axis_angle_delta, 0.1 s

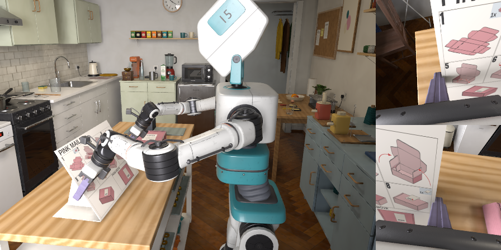R 591 -214 107, 56 -4 -83, -7 -100 0, 0. L 621 226 105, 56 -3 -83, -6 -100 -1, 0. Base. Camera 141 1131 640, 10 -96 -28, -100 -10 0

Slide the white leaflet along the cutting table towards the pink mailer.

right position: -2.9 -2.9 0.0; rotation: 0.00 0.07 -1.00 0.9
left position: -2.4 -3.3 0.0; rotation: -0.45 0.34 -0.83 1.2
base: 0.0 0.0 0.0
